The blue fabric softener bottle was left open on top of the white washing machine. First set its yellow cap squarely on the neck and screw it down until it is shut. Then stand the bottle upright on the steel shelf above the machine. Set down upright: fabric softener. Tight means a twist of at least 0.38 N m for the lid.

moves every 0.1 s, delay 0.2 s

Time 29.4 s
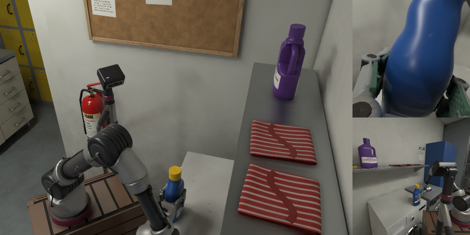C535 R504753473536511593593500463065

hold
hold
R499494500
R500488501
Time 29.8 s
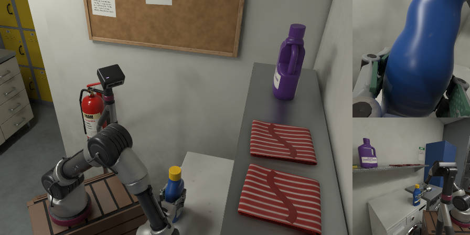C535 R504753473536511593593500463065

R500477502
R500467505500502499500
R500456508500504499500
R502450512500505499500
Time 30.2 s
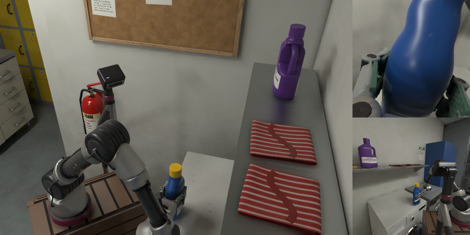C535 R504748473536511592593500463065

R504446516500506500500
R504445519501507500500
R504444520501508499500
R505444520500509499500
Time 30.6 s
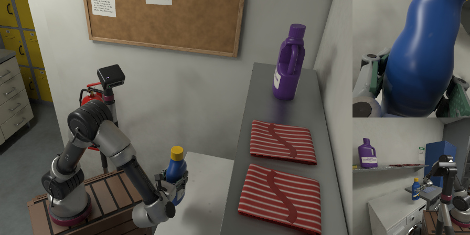C535 R506728478544511589590500456065

R505444520500509499500
R505444520500509499500
R505444520501509499500
R505444520500508500500
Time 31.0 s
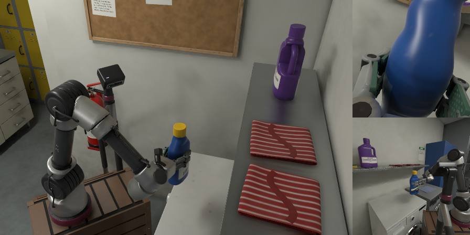C535 R508707486554511583584500445065

R505444520500508500500
R508444520500509499500
R513447520500509499500
R520450520500508499500
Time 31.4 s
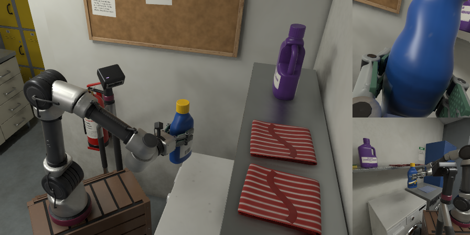C535 R511685494564511576577500436065

R527454519500507499500
R533455519501507499500
R536457519501508500500
R537458519500508500500
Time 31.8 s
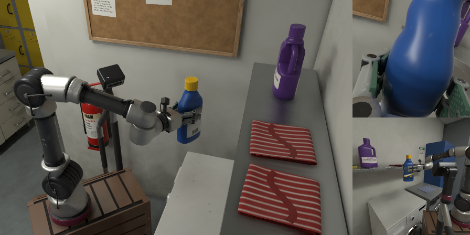C535 R520666502572511569569500428065

R536457519500507499500
R536457518500507499500
R535456516500507499500
R534456513500507500500
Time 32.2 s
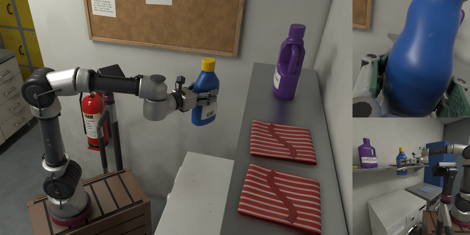C535 R536650510578511562562500422065

R529457508501506499500
R524459503501506499500
R516467499
R509476499500503499500
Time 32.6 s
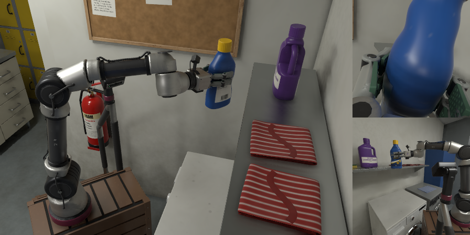C535 R549634515583511555556501417065

R504487499
hold
R499497500
hold
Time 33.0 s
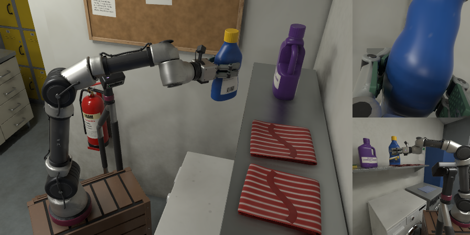C535 R553627514584511553553500415065

hold
hold
hold
R497496500
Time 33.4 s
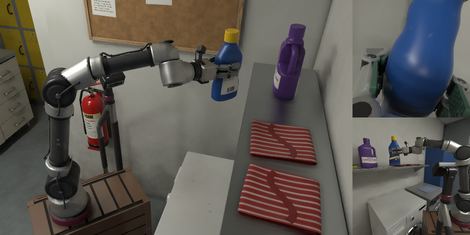C535 R553627514584511553553500415065

hold
hold
hold
R504498499
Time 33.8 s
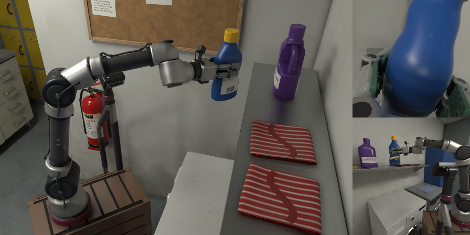C535 R553626514584511553553500415065

R510498497
R521499494
R528499492500500499500
R536500490
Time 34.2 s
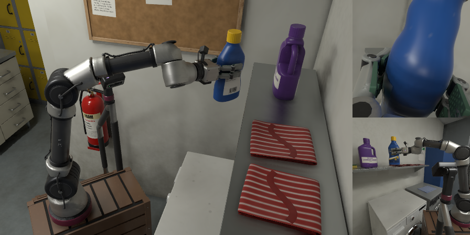C535 R557627513584511553553500415065

R540500489
R542500487
R541501488
R537502489
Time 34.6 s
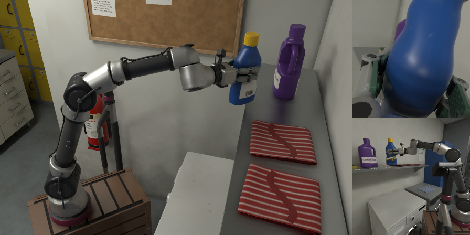C535 R572628509584511553553500415065

R532504491
R522507493
R514509495
R506508497
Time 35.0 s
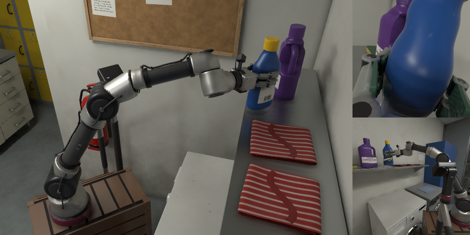C535 R588631504584511553553500415065

R501507500
R498505501
R497501501
hold
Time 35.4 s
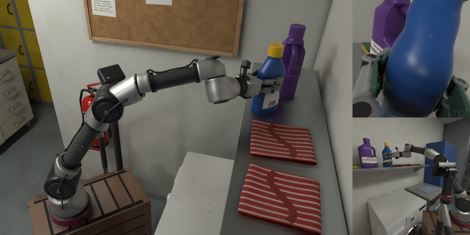C535 R591635503585510553553500415065

hold
R499502500500500501533
R498501500
R494501498
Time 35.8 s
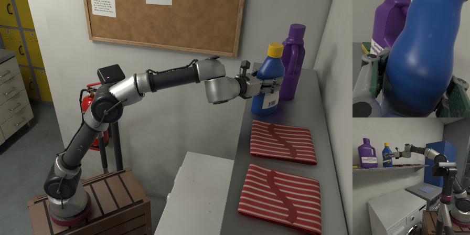C535 R591635503584510553553499415065

R489500494
R480499489
R472495485
R465494481
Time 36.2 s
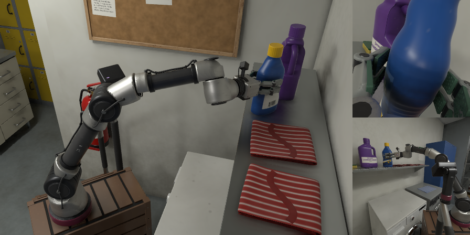C535 R589636501585510552553500415087

R461495477
R458495475
R457496475
R459496476
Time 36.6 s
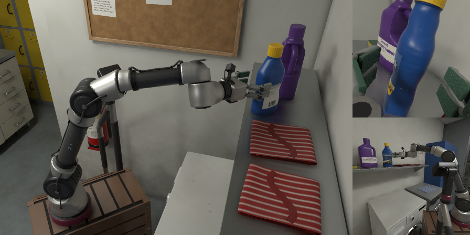C535 R574634493585510552553500415098

R463497479
R472498484
R482499490
R492499496
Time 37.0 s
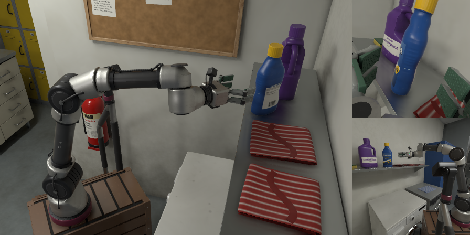C535 R559633483585510552553500415098

hold
hold
hold
R498499501
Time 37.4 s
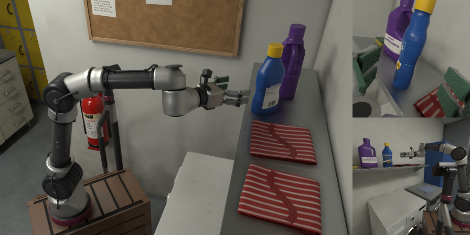C535 R556633481584511552553500415098

hold
hold
hold
R499498501
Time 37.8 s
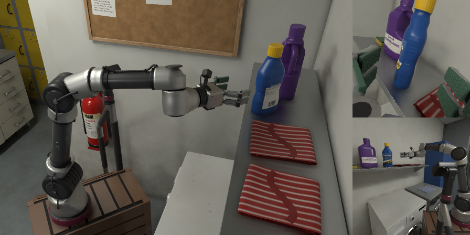C535 R556634481584511552553500415098

hold
hold
hold
hold
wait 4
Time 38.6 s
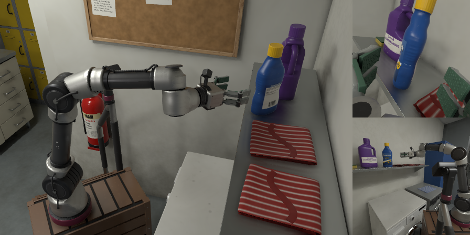C535 R556634481584511553553500415098

hold
hold
hold
hold
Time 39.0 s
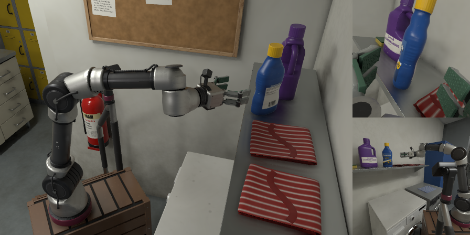C535 R556634481584511553553500415098

done
